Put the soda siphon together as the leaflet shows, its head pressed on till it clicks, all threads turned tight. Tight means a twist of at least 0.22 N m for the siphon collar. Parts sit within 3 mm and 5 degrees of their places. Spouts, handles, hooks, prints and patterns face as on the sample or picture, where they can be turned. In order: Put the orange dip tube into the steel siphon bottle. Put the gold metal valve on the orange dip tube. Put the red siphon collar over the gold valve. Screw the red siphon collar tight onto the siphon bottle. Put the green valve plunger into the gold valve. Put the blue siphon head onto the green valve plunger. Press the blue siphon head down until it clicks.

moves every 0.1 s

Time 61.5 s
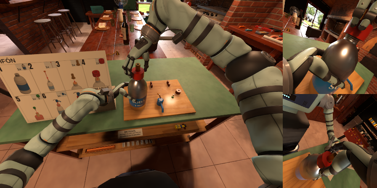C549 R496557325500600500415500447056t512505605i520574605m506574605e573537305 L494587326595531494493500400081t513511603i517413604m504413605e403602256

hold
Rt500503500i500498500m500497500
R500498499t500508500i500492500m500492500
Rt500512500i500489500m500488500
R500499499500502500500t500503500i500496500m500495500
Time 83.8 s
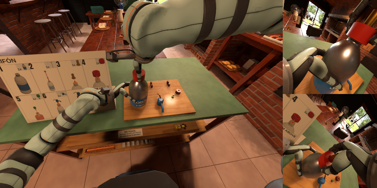C549 R496559324501600500496500600042t509511604i520565605m505566605e571502292 L494587326595531493494497400081t506511602i520416605m506415605e403601257

R501498499500515500500
R501498499500515500500t509540487
R501498500500515500500t511540486i497482495m499480493
R501499500500515500500t513539488i497483496m499481494 L500500499503498499500
R501499499500512500500t515535490i497486497m498483495
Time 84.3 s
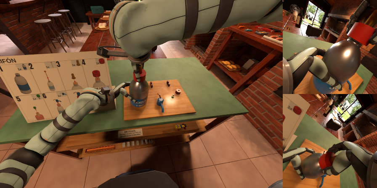C549 R496559324500600500523500597040t504511604i522562605m507566605e563497290 L495587326595530493494497400081t506511602i521416605m506414605e403602257

R501498499500508499500t517532491i496488497m498484495
R502498500500507499500t518529493i496490498m498488497
R501499499500499500500t519528494i497491498 L501499499500500500500
Rt519528494
Rm498486496 Lt495465501m499518500
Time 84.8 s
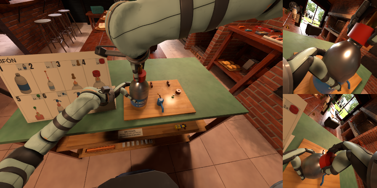C549 R496559324501600500526500597041t509511604i521562605m507566605e562496289 L495587325595530491492495400081t503511602i521416605m506414605e403601257

Ri497490498
Lt497465501
R501499500t515533490i497488497m498484495
R501499500500505501500t515536488i497486496m498483494
R501499500500509501500t515538487i497485496m498482494 Lt498466501i497532500
R502499500500510500500t515540486i497485496m498481494
